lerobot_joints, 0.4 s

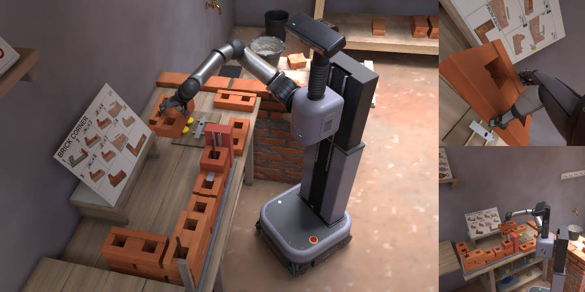R joints 148 49 36 94 -95 -84 72, 520 -337 276, -15 -15 -98, 70 -71 0, 81, tips 13 -11 102, 18 100 97, 4 99 99, -10 99 97. Torso joints 679. Base. Camera 920 844 1344, -31 -62 -72, -86 51 -7
{"j1.pos": 147.7, "j2.pos": 48.7, "j3.pos": 36.3, "j4.pos": 94.4, "j5.pos": -95.4, "j6.pos": -84.4, "j7.pos": 72.0, "grip.pos": 100, "thumb_x.pos": 13.4, "thumb_y.pos": -11.2, "thumb_z.pos": 101.7, "index_x.pos": 17.8, "index_y.pos": 99.5, "index_z.pos": 96.6, "middle_x.pos": 3.9, "middle_y.pos": 98.8, "middle_z.pos": 98.8, "ring_x.pos": -9.8, "ring_y.pos": 98.9, "ring_z.pos": 96.7, "t1.pos": 678.6, "forward.pos": 0.0, "left.pos": 0.0, "turn_left.pos": 0.0}

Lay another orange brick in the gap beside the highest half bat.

{"j1.pos": 142.4, "j2.pos": 31.8, "j3.pos": 45.9, "j4.pos": 88.0, "j5.pos": -86.0, "j6.pos": -89.9, "j7.pos": 79.5, "grip.pos": 100, "thumb_x.pos": 10.1, "thumb_y.pos": 14.3, "thumb_z.pos": 105.6, "index_x.pos": 16.9, "index_y.pos": 87.3, "index_z.pos": 101.3, "middle_x.pos": 3.0, "middle_y.pos": 90.4, "middle_z.pos": 100.2, "ring_x.pos": -9.5, "ring_y.pos": 94.1, "ring_z.pos": 98.5, "t1.pos": 679.5, "forward.pos": -0.1, "left.pos": 0.0, "turn_left.pos": 0.0}
